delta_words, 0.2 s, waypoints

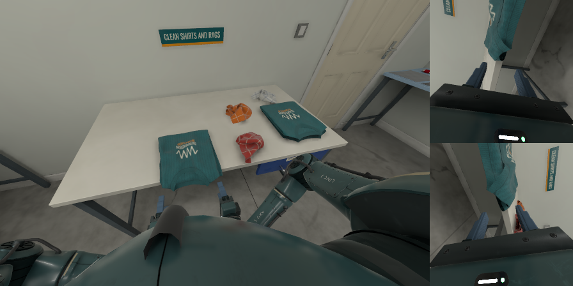R 23 567 274, -24 21 95, -4 -98 20, 60. L -198 567 217, -23 21 95, 6 98 -21, 60. Base. Head -14 46. Camera 1375, 0 72 70, 100 0 0

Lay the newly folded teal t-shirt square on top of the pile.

R left 1 down 1 away 2 tipaway 0 L down 1 away 2 tipaway 0
